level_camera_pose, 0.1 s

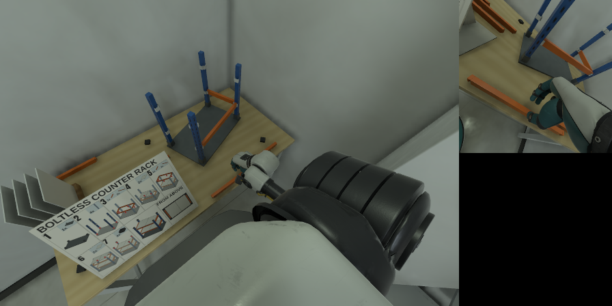R 43 737 377, 0 100 0, -63 0 78, 23, tips 15 28 124, 24 65 125, 6 66 125, -10 40 66, -22 39 60. Base. Head -38 57. Camera 809, 0 84 54, 100 0 0
R511684344500600500437500578023t500500500i500500500m500500500r500500500l500500500 B500500500 E500500

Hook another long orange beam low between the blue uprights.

R511687345500600500437500578023m500500501 E500499
